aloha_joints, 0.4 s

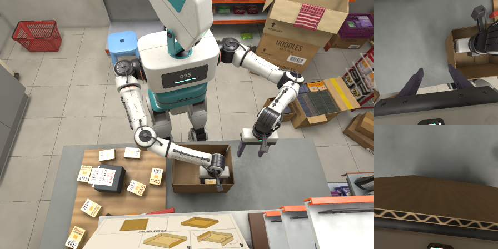R joints 81 1 -94 61 80 -81 78, 535 18 28, 6 -2 -100, -29 -96 0, 75. L joints 89 39 -70 96 86 -103 39, 506 186 231, 13 -4 -99, -29 -96 0, 80. Torso joints 360. Base. Camera 733 -180 1124, -44 14 -89, 29 96 1
[1.556, 0.686, -1.224, 1.681, 1.505, -1.801, 0.675, 0.63, 1.405, 0.016, -1.646, 1.059, 1.399, -1.407, 1.364, 0.59, 0.360, 0.000, 0.000, 0.000]

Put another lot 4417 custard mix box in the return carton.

[1.568, 0.687, -1.236, 1.678, 1.513, -1.797, 0.675, 0.63, 1.529, 0.038, -1.560, 1.119, 1.465, -1.545, 1.379, 0.59, 0.359, 0.000, 0.000, 0.000]
